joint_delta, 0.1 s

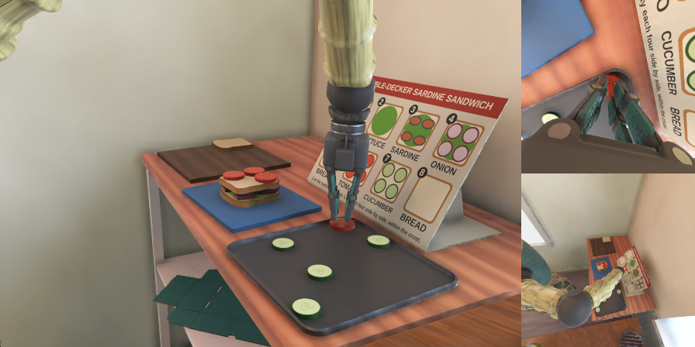R joints 132 40 18 104 -60 -48 -4, 721 -382 44, -1 1 -100, 57 -82 -1, 13. Torso joints 672. Base. Camera 40 -897 394, 64 70 -32, 74 -67 0

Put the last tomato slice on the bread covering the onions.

R496499497498495506501500
